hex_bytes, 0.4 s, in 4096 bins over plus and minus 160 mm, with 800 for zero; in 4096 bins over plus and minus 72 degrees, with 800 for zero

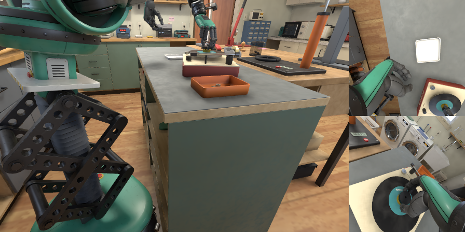R 159 89 891, 1 100 0, 44 0 -90, 36, tips 14 21 124, 24 72 126, 6 71 125, -10 42 56, -22 42 51. L -77 6 1096, 60 57 -56, 42 -82 -39, 14, tips 15 -32 125, 24 -61 125, 6 -61 125, -10 -40 66, -21 -39 60. Base. Camera 1057, 1 47 88, 100 -1 0

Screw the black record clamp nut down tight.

80180080F8017FC3D880680479380480386180280286B8068027F881C7FB7F381A800800800800800800DA3800800800800800800800800800800800800800800800800800800
